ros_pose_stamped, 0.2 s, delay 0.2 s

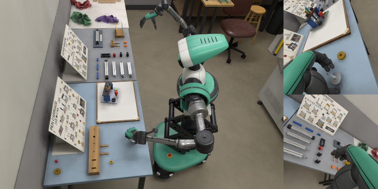R 404 -459 329, 0 1 -100, 100 0 0, 96, tips 15 -12 123, 21 106 124, 4 106 125, -13 107 122, -28 104 102. L 394 383 23, 3 -5 -100, -59 81 -6, 45, tips 15 -17 124, 24 -77 125, 6 -77 126, -10 -40 66, -22 -39 59. Base. Camera 331 1164 1286, 3 -68 -73, -99 -12 6
right_pose: {position: {x: 0.4037, y: -0.4588, z: 0.3287}, orientation: {x: -0.707, y: -0.707, z: -0.001, w: 0.004}}
right_gripper: {position: 0.0960}
right_thumb: {thumb_x: 0.0150, thumb_y: -0.0120, thumb_z: 0.1231}
right_index: {index_x: 0.0211, index_y: 0.1057, index_z: 0.1242}
right_middle: {middle_x: 0.0039, middle_y: 0.1063, middle_z: 0.1253}
right_ring: {ring_x: -0.0125, ring_y: 0.1067, ring_z: 0.1216}
right_little: {little_x: -0.0281, little_y: 0.1044, little_z: 0.1022}
left_pose: {position: {x: 0.3936, y: 0.3830, z: 0.0231}, orientation: {x: -0.309, y: 0.951, z: -0.028, w: 0.007}}
left_gripper: {position: 0.0446}
left_thumb: {thumb_x: 0.0146, thumb_y: -0.0170, thumb_z: 0.1242}
left_index: {index_x: 0.0236, index_y: -0.0765, index_z: 0.1253}
left_middle: {middle_x: 0.0065, middle_y: -0.0767, middle_z: 0.1255}
left_ring: {ring_x: -0.0102, ring_y: -0.0403, ring_z: 0.0660}
left_little: {little_x: -0.0216, little_y: -0.0389, little_z: 0.0592}
base: {forward: 0.0000, left: 0.0000, turn_left: 0.000}

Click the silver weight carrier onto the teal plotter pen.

right_pose: {position: {x: 0.4039, y: -0.4589, z: 0.3285}, orientation: {x: -0.707, y: -0.707, z: -0.001, w: 0.004}}
left_pose: {position: {x: 0.3937, y: 0.3823, z: 0.0017}, orientation: {x: -0.308, y: 0.951, z: -0.028, w: 0.007}}
left_gripper: {position: 0.0447}
left_thumb: {thumb_x: 0.0147, thumb_y: -0.0168, thumb_z: 0.1242}
left_index: {index_x: 0.0235, index_y: -0.0762, index_z: 0.1253}
left_middle: {middle_x: 0.0064, middle_y: -0.0761, middle_z: 0.1255}
left_ring: {ring_x: -0.0102, ring_y: -0.0403, ring_z: 0.0655}
left_little: {little_x: -0.0214, little_y: -0.0389, little_z: 0.0593}
